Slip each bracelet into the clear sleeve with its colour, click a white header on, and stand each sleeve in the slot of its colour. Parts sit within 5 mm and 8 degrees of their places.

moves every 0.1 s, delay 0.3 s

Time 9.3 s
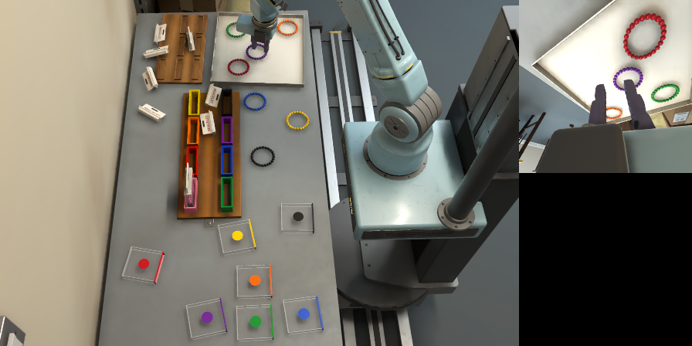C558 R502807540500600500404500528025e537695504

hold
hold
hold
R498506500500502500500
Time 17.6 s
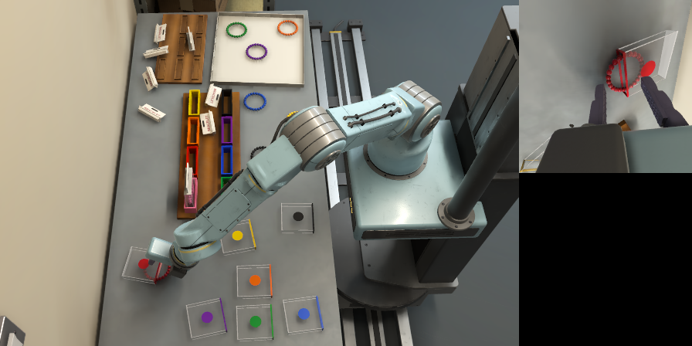C558 R449818382463593507409462518046e525717402

R496507501
R491506502
R486502502
R483500503
R484500503501500501500
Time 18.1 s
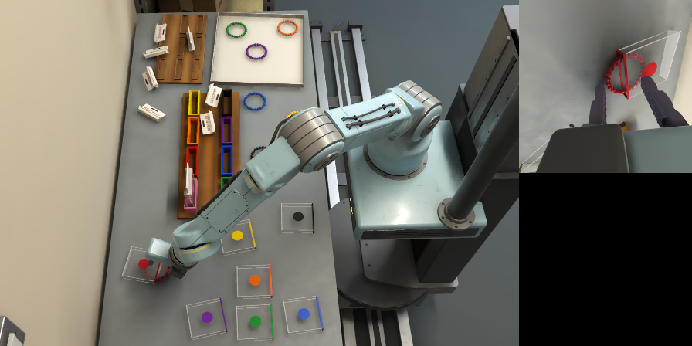C558 R448820382463593507409462518046e523719402

R490499502502500508500
R497499500503500516500
R502499499504500521500
R501498500504500524472
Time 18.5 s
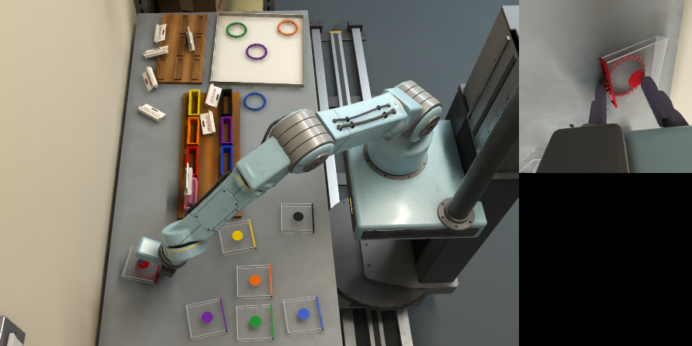C558 R441820384461592508410460518046e521722402

R501497500504500524500
R501497498504500522500
R501497498503500518500
R501497499502500513500
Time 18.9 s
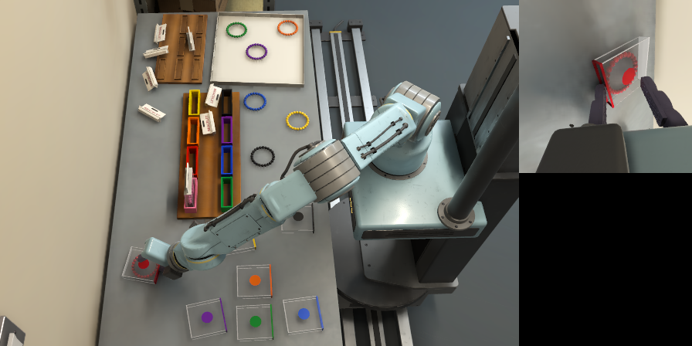C558 R441820384435575513427434515038e539731380

R500498500
R500500500501500502500
hold
hold
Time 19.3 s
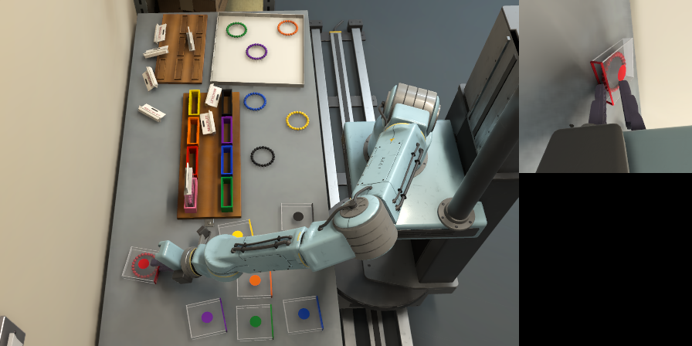C558 R442819384420558516444418512018e551745369

R497501500
R494502500500501499482
hold
hold
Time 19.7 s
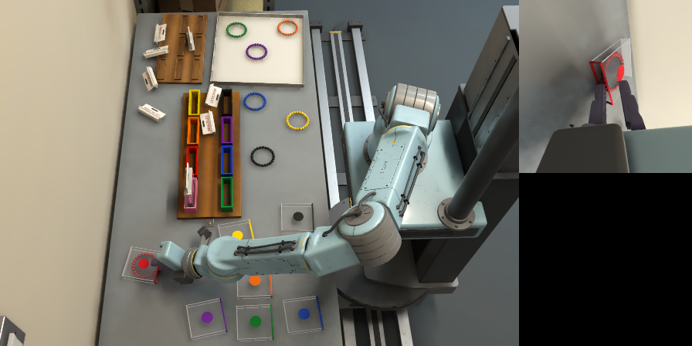C558 R441819384419557516444418511018e552746368

hold
hold
hold
hold
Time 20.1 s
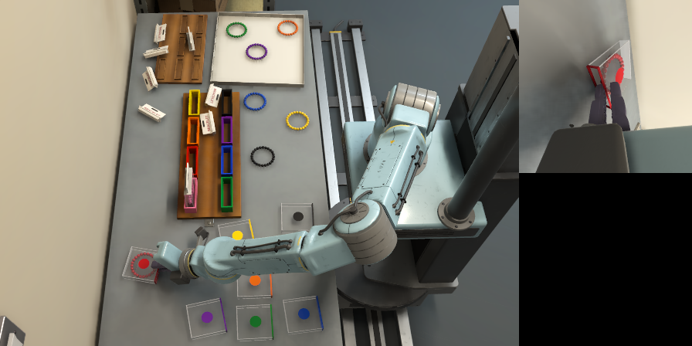C558 R440819384420557517444418511006e550746369

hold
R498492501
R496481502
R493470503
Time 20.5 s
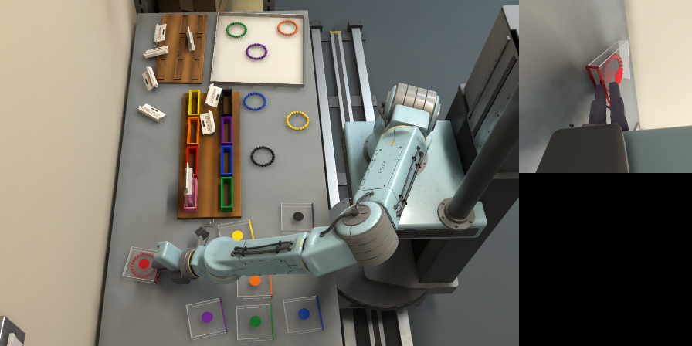C558 R440819384419556517445417511006e551747369

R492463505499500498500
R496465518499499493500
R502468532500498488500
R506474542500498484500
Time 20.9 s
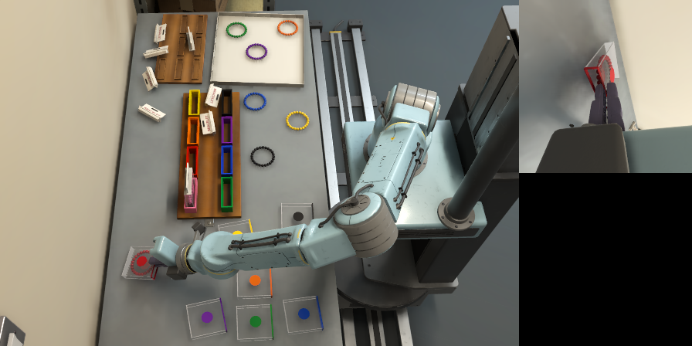C558 R438809384420557517444418511001e548735374

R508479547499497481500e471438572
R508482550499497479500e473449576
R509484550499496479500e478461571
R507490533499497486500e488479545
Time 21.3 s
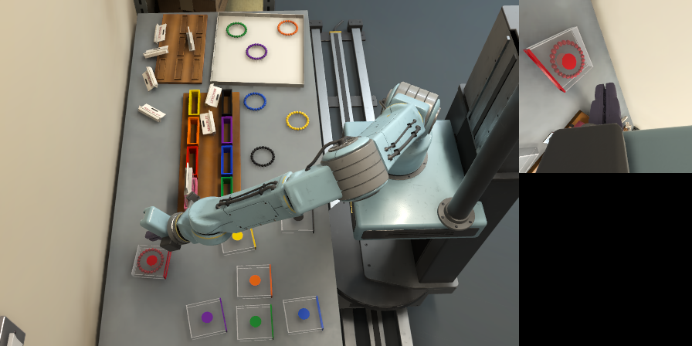C558 R439797398431571515429430510000e538708398

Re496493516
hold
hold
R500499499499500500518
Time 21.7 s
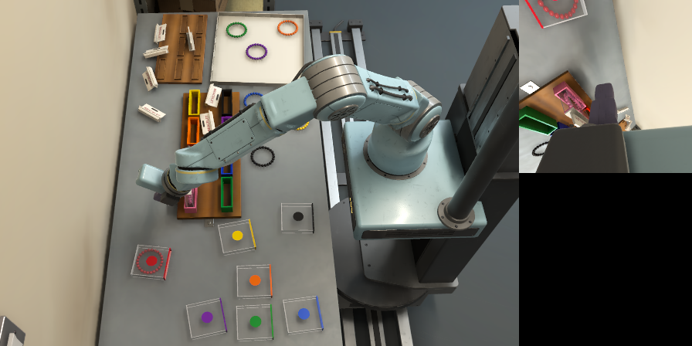C558 R442791415449586510415449508000e533697417

R503496491496497502500
R505495482493495504500
R508505470490494509500
R510518460489495514500
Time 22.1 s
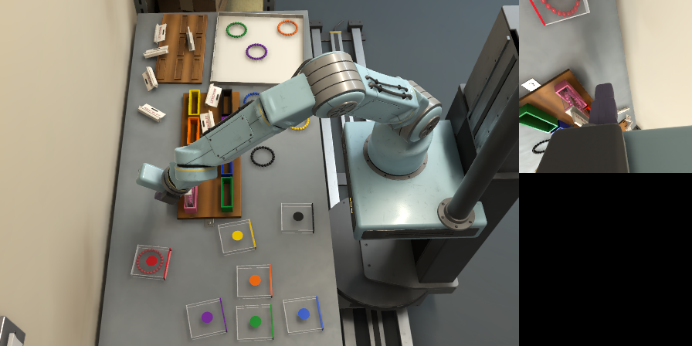C558 R442791414449586509415449508002e533696418

R511525461494498516500
R509525469500501515500e520530440
R508524473503503514500e523537440
R507527478505506513500e528547437
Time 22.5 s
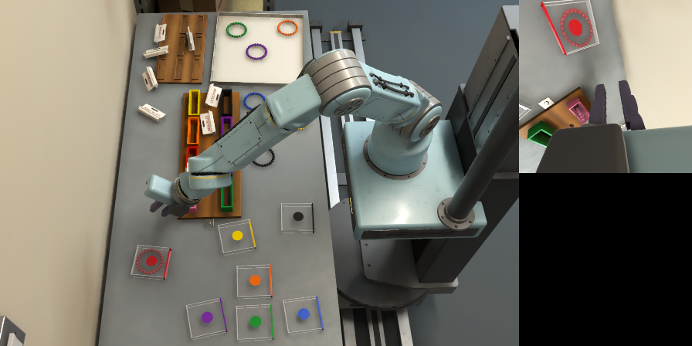C558 R446795400436577494423437509018e537699408

R507531478508507511500e532559436
R505527483507505508500e528554450
R503522490504503505500e518540469
R501513497502502503500e508522485
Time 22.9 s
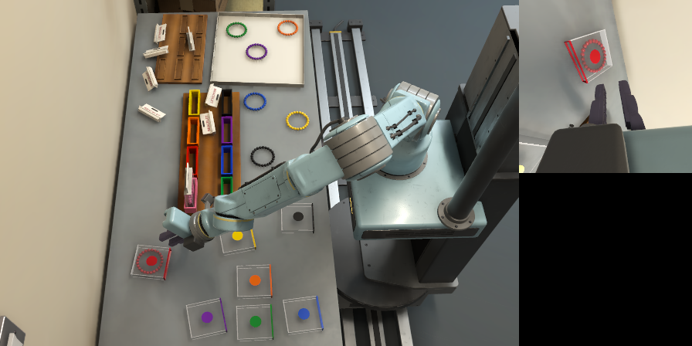C558 R449806389422563502438422509018e548719382

R500506499e502509495
hold
hold
R497507500500501499500
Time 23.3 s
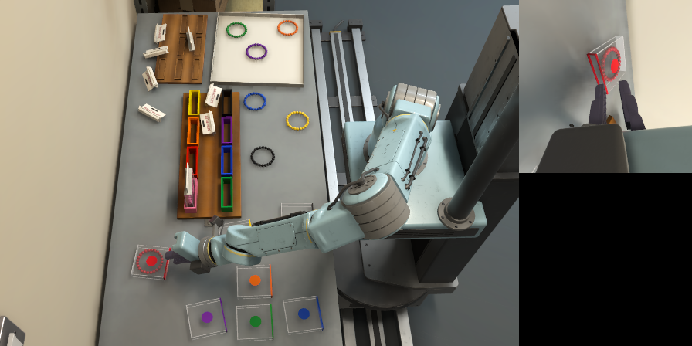C558 R450814386418557509443418507018e553730373

R494514500
R491514500
R491508500
R491503501
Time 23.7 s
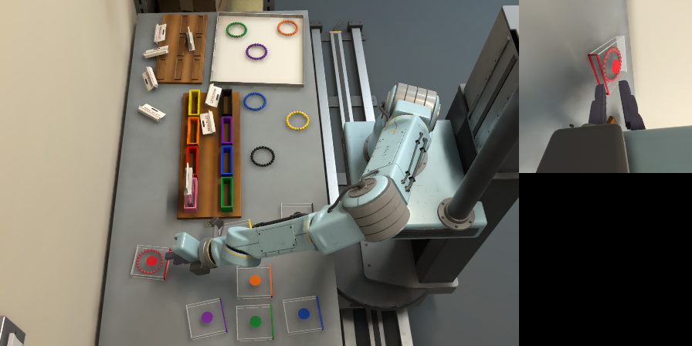C558 R449816386419558510443418507018e552733373

R492501501501500500500
hold
hold
hold
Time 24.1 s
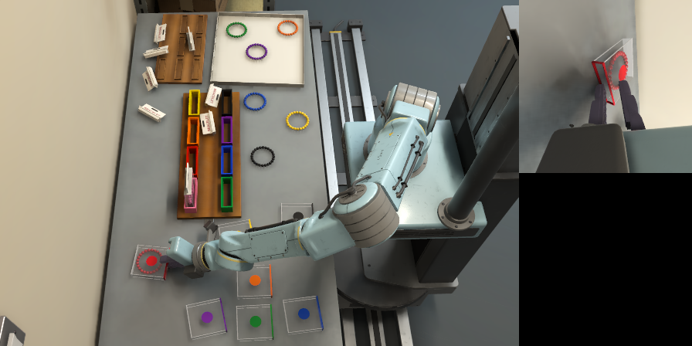C558 R446819386419558510443418507018e548736373

R499500500500500500482
hold
hold
hold
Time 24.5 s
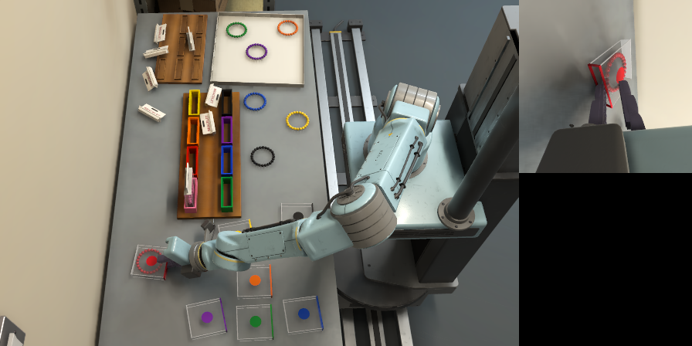C558 R445819386419558511443418507018e548736373

hold
R501501500
hold
hold
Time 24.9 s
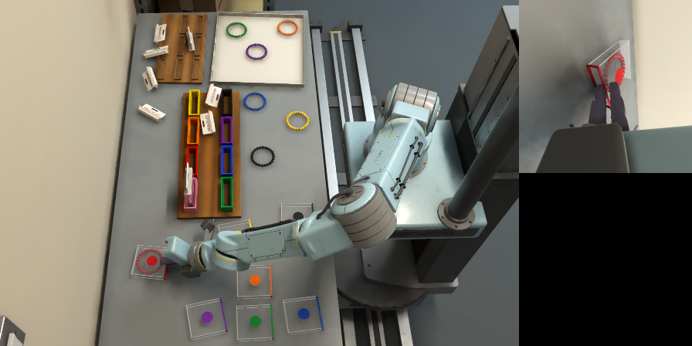C558 R445819386419557511443418507006e548737373

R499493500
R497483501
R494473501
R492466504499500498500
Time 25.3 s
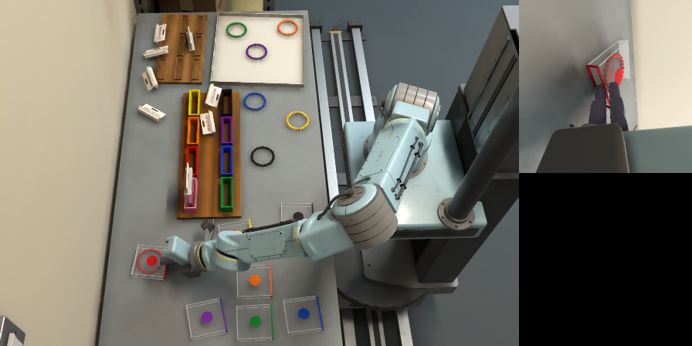C558 R444818386418556511444417507005e549736373

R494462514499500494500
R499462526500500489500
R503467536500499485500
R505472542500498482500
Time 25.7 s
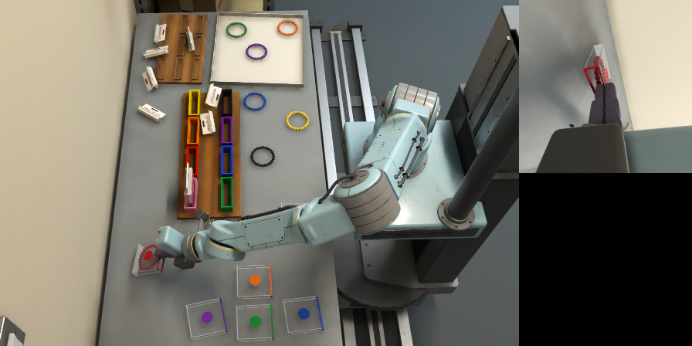C558 R442804389421560510440420507001e548724379

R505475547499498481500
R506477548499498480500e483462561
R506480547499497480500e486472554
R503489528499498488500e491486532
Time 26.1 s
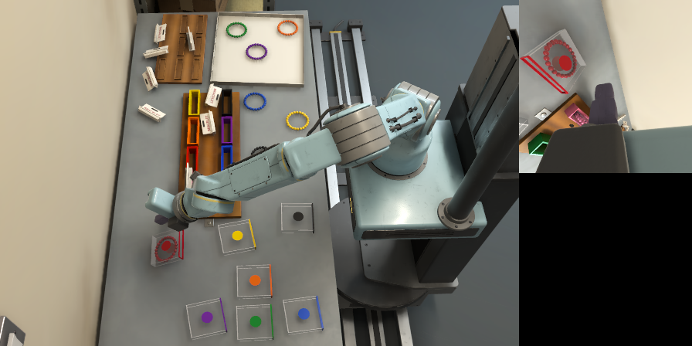C558 R444791406438578508423437506000e541701403

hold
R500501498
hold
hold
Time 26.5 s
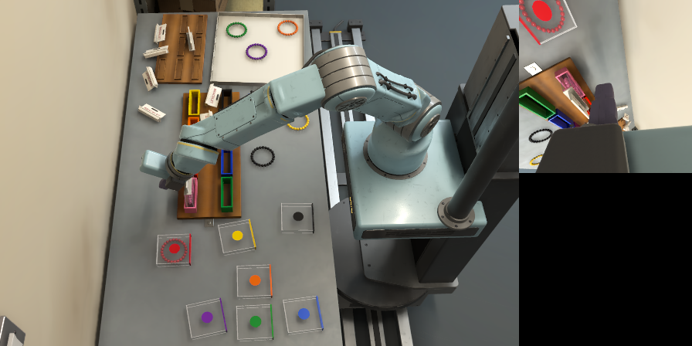C558 R445785419452588506412452505000e537694418

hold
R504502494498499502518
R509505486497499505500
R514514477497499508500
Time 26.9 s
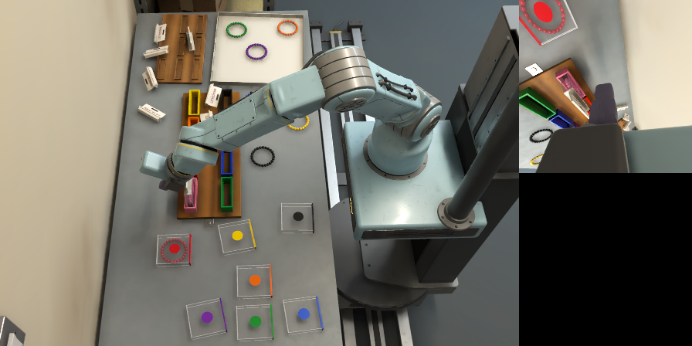C558 R445786418452588506412452505000e537694418

R518523470497499511500
R520529468498500513500
R520531469501501514500
R519532470504502514500
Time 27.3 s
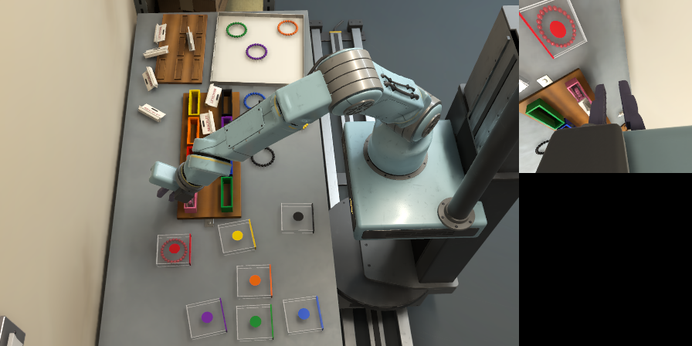C558 R451791409443582501418443506018e541694413

R519532470506502515500
R516529474507502514500
R514526479507502512500e535552447
R509520486506502508500e526541464
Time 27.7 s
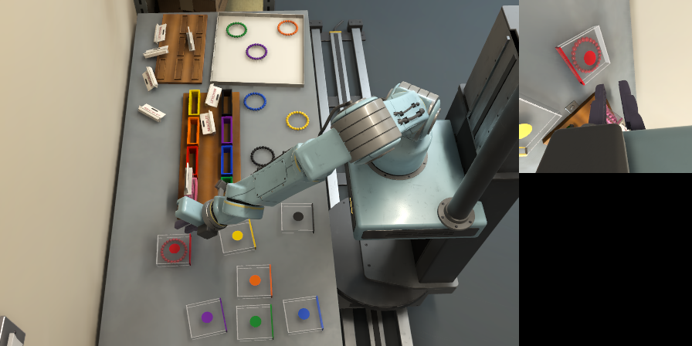C558 R459805396427568506432427504018e550708389

R505514492504501505500e517530478
R502507497
hold
hold
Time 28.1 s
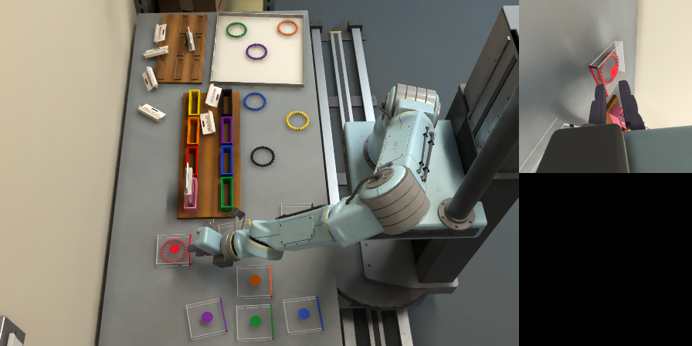C558 R463814389419557514442418499018e561726372

R500501500
hold
hold
R495507500
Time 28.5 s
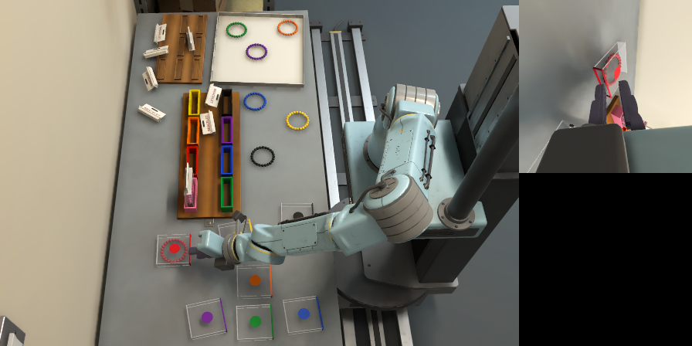C558 R464815389419557514443418499018e562727372

R491513501
R489512501
R491506501
R493503499
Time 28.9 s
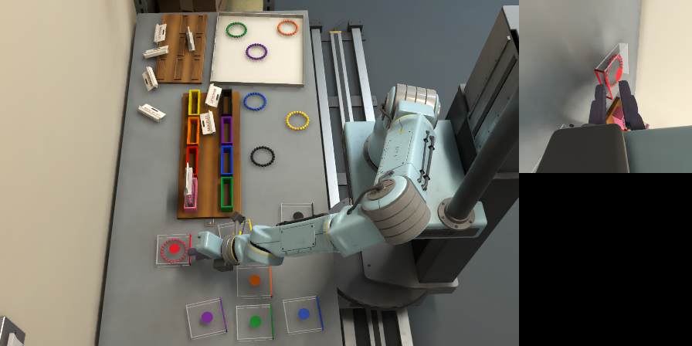C558 R462818389419557514443418499018e560730371

R494501500
R495500500
R496501500
hold
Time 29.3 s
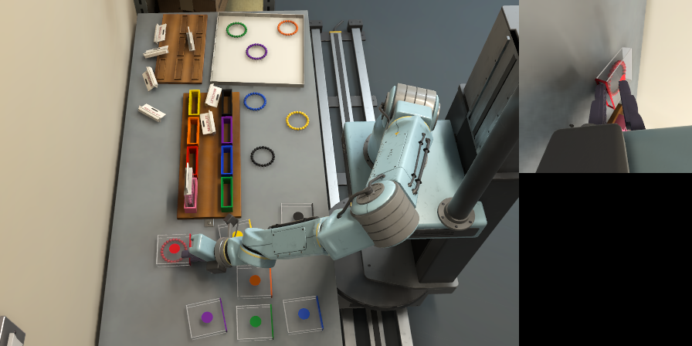C558 R458819389419557514443418499018e556732371

hold
R500501500500499500482
hold
hold
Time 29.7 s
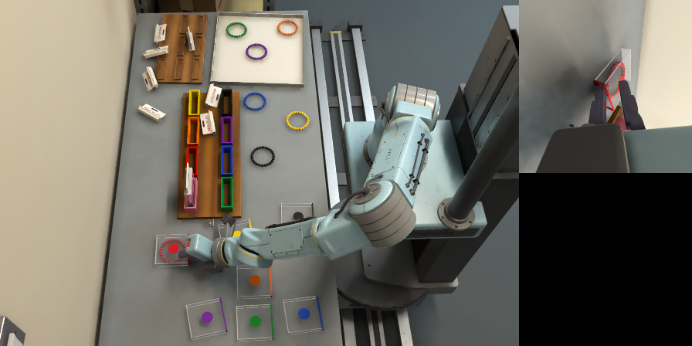C558 R457819389419557514443418499018e556732371

hold
hold
hold
hold
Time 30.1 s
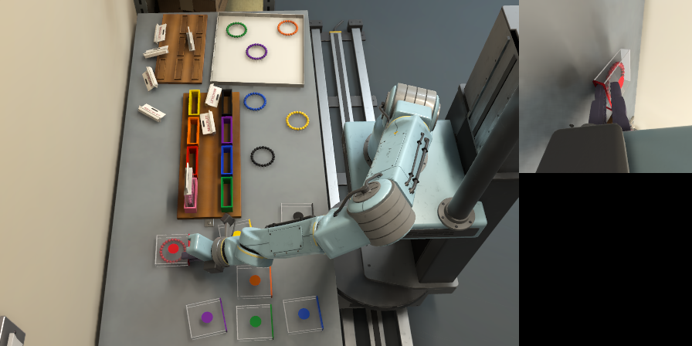C558 R457819389418556513443418499006e555732372

hold
R499498500
R498493500
R496489499
